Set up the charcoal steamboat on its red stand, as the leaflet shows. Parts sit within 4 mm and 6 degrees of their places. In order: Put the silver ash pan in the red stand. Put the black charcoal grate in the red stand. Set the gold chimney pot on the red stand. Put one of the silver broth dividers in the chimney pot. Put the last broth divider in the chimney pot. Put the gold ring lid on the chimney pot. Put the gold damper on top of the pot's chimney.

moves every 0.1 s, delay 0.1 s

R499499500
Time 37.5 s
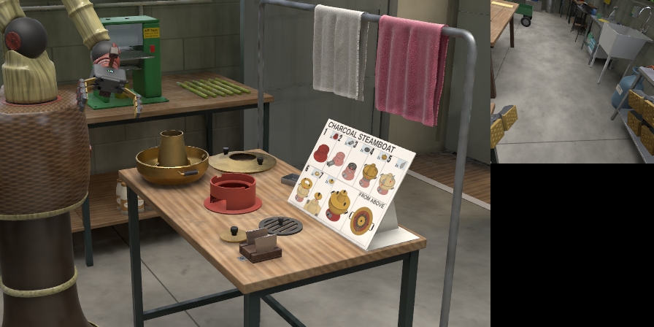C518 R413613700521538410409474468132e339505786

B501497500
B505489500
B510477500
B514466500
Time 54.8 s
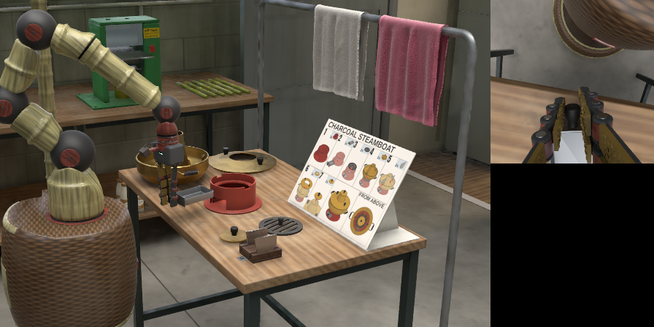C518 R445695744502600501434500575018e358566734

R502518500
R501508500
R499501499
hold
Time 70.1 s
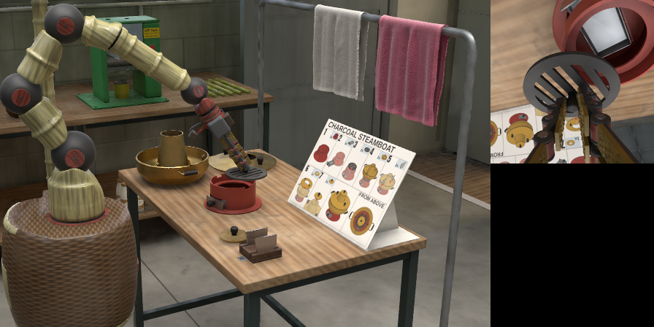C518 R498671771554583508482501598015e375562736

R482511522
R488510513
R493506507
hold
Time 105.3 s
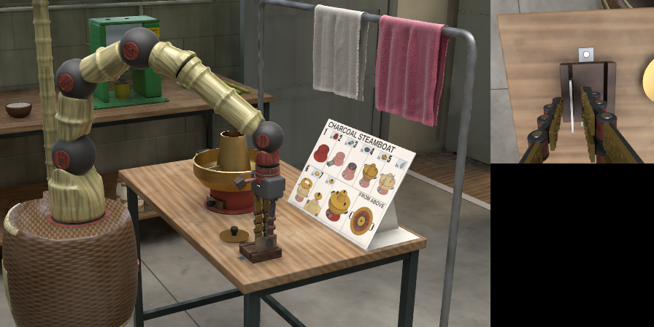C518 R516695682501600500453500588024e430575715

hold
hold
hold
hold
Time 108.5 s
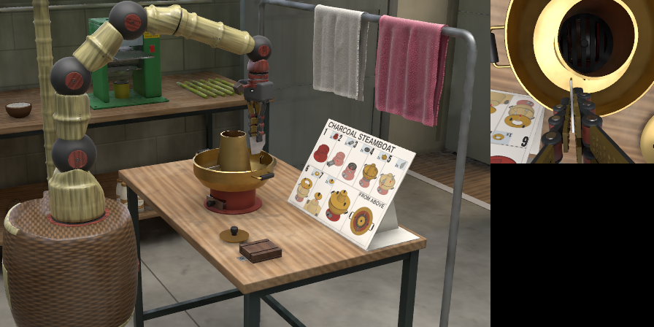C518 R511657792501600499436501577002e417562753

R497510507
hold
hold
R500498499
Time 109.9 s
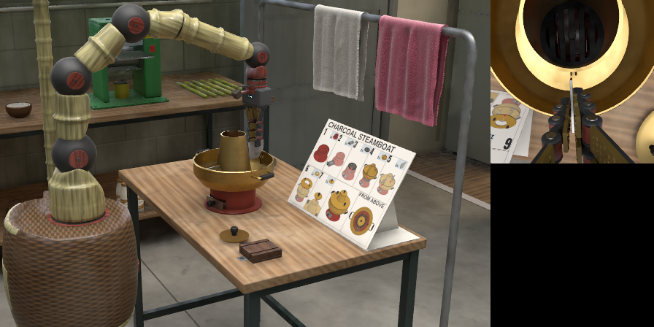C518 R510662797501600500436501577002e417564755

R498500500
R497503500
R497505500
R498506500
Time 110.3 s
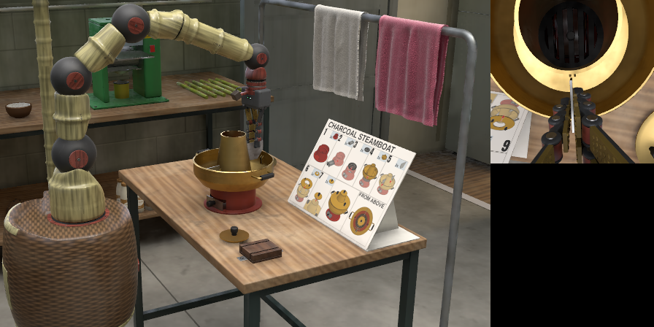C518 R509663797501600500436501577002e417564755

R499507499
R499507499
R499504499
hold
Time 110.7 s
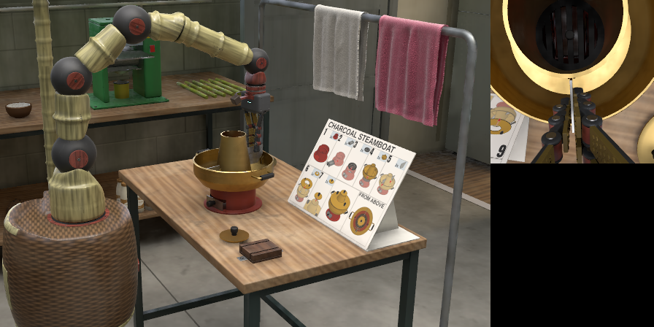C518 R509667797501600500436501577002e418565755

hold
hold
R500501499
R500503499500500501500
R500503498
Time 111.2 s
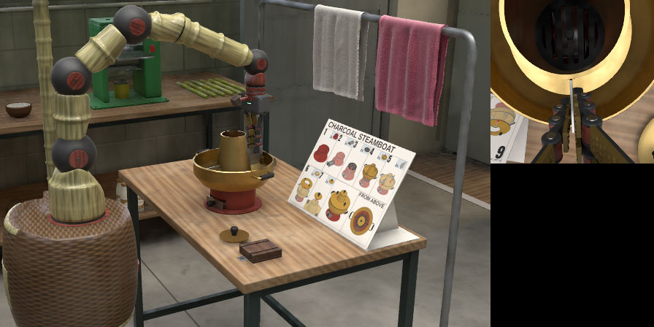C518 R509667797501600500436501577002e418565756

R500501498
R499500499
R498500500
R498501500
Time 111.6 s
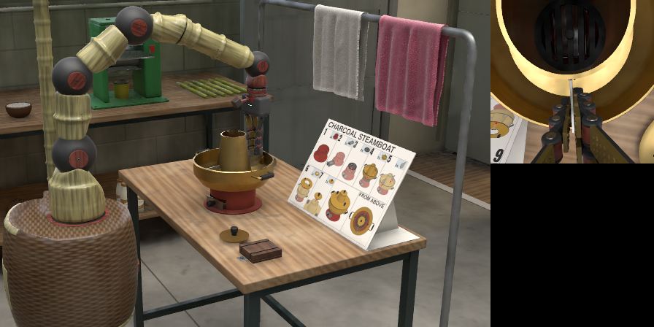C518 R509669797500600500436500577002e419565756

R499501499
R500504498
R500507498
R499509498
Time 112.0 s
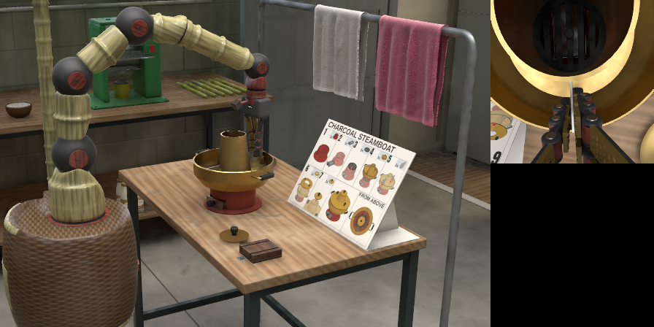C518 R509671797500600500436500577002e420566756

R499507499
R499505499
R499504499
hold
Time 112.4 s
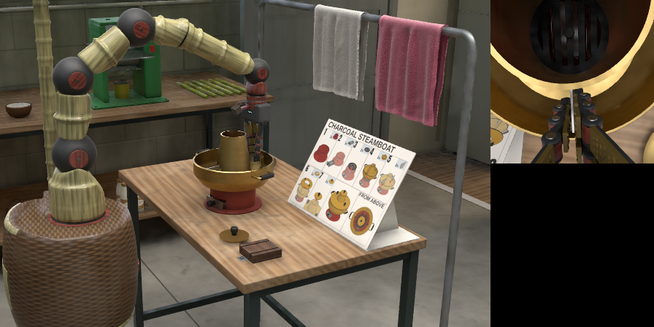C518 R509675797500600500436500577002e421567757

hold
R499499499500500500531
hold
hold
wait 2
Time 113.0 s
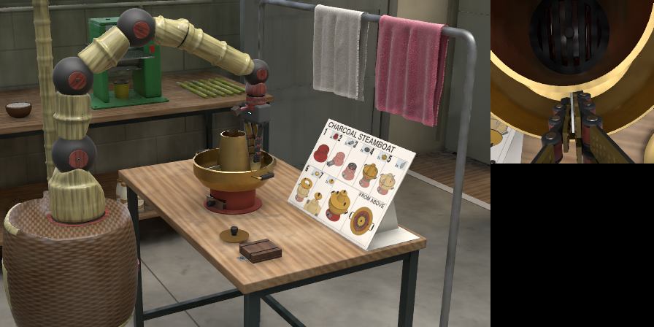C518 R509675797500600500436500577003e421567757

hold
hold
hold
hold
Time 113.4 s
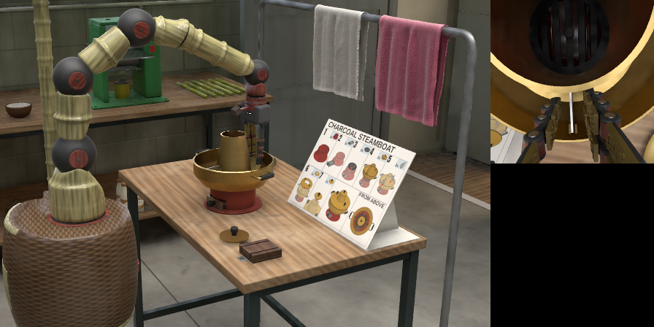C518 R509675798500600500436500577034e421567757

hold
hold
hold
hold
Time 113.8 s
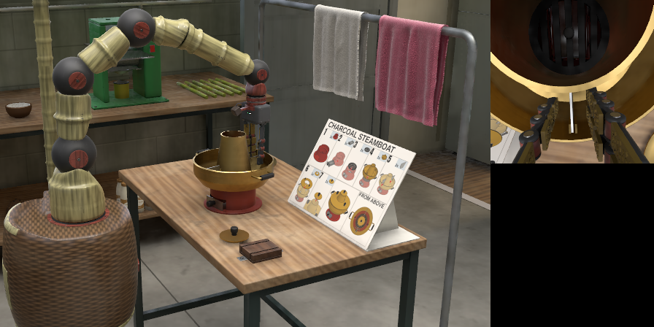C518 R509675797500600500436500577037e421567757

hold
R500496499
R500487499
R499477501
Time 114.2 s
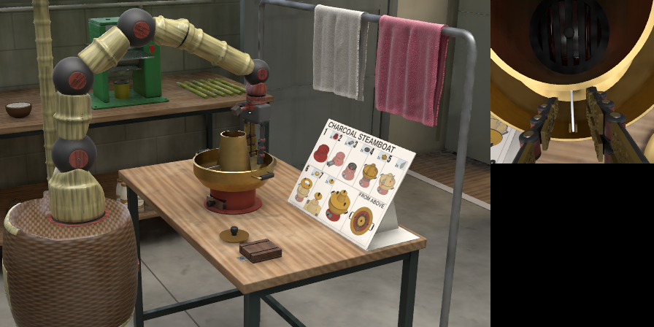C518 R509674798500600500436500577037e421567757

R495471511501499499500
R491473524502499498500
R489483537504499495500
R487493545506498492500
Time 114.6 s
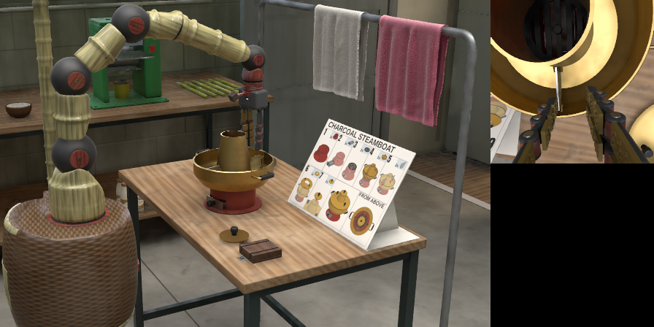C518 R507664805503600502435500576037e417564757

R485499548508497491500
R485503548509497491500
R486506547509498491500
R486508547509498491500
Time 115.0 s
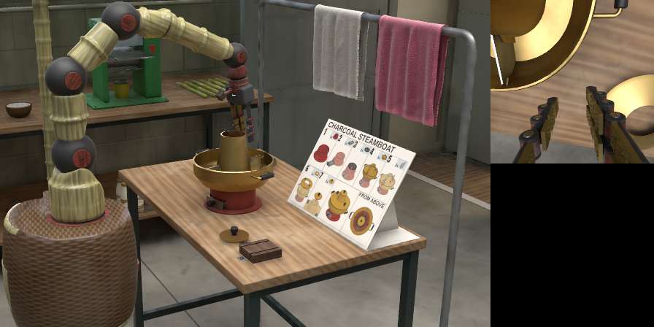C518 R500665829517597515432501573037e408563760

R486509548509497491500
R486510547510497491500
R486511547510497491500
R485512546510497491500
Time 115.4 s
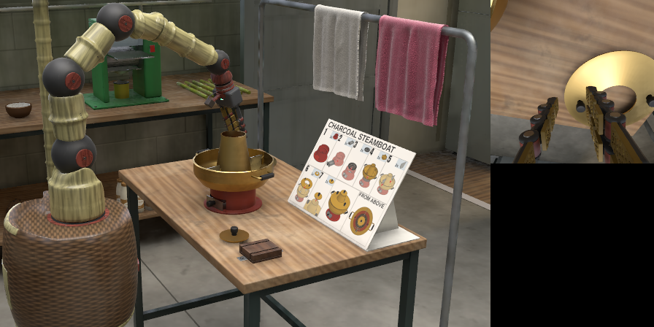C518 R494669848527593526430500571037e405564763

R485513546509497491500
R486514546509497491500
R486515546509498492500
R486516545508498493500
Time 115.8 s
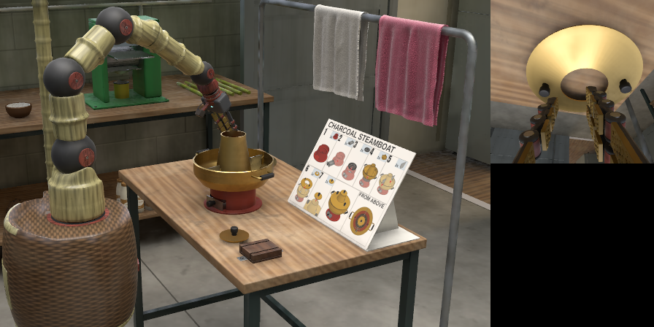C518 R488675869537584539427501568037e403567769

R485517543505498496500
R486518542
R488518536
R490517528
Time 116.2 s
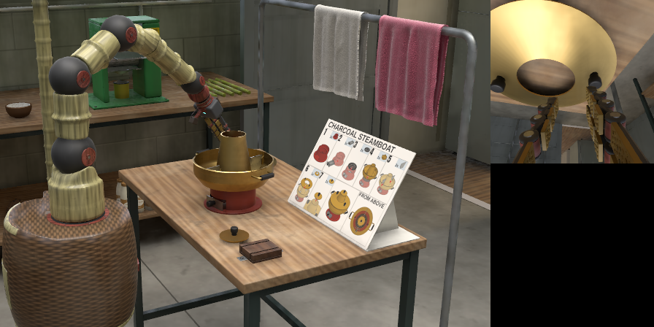C518 R482683888540580544426501567037e404574780

R493513518
R496509510
R498504504
R499500500
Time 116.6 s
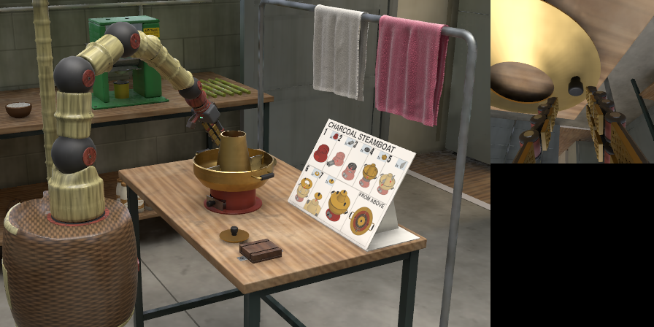C518 R479689896540580544426500567037e405580787

hold
hold
R500505501
R501513504501500500500
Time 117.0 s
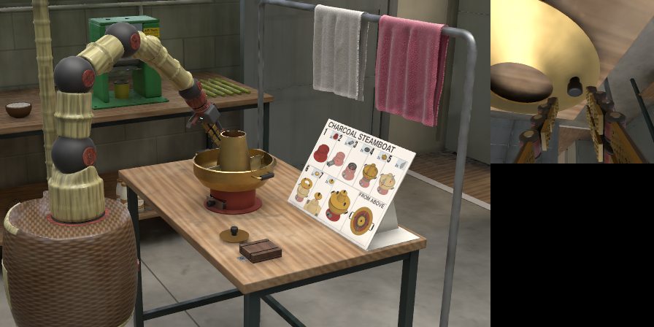C518 R479689896540580544426500567037e405580787

R502516505
R503512505
R503508503
R502506502
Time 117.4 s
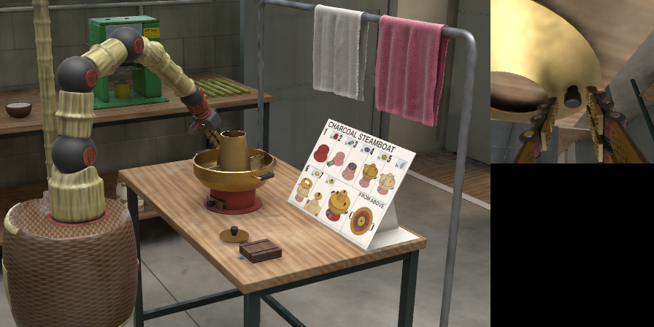C518 R480696899540580545426500567037e407584790

R501502501
hold
hold
hold
R499498499500501500463
